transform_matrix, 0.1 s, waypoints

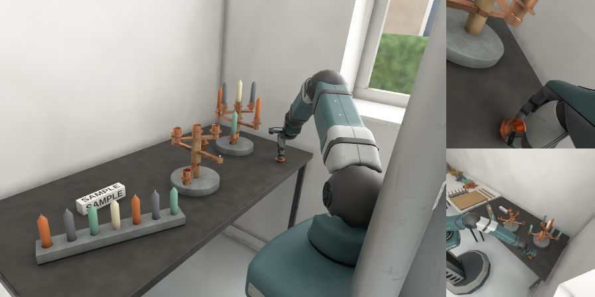R 617 -481 797, 0 0 -100, 74 -67 0, 11, tips 15 29 124, 15 67 125, 6 44 67. Base. Camera -144 509 1342, 69 -60 -40, -63 -77 7
matrix: 0.669 0.743 -0.003 0.617 0.743 -0.669 0.003 -0.481 0.000 -0.004 -1.000 0.797; gripper: 0.011; thumb: 0.015 0.029 0.124; index: 0.015 0.067 0.125; middle: 0.006 0.044 0.067
base: 0.000 0.000 0.000

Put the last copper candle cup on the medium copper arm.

matrix: 0.658 0.753 -0.005 0.615 0.753 -0.658 -0.001 -0.462 -0.004 -0.004 -1.000 0.835; gripper: 0.000; thumb: 0.016 0.039 0.122; index: 0.016 0.058 0.123; middle: 0.006 0.044 0.064
base: 0.000 0.000 -0.001
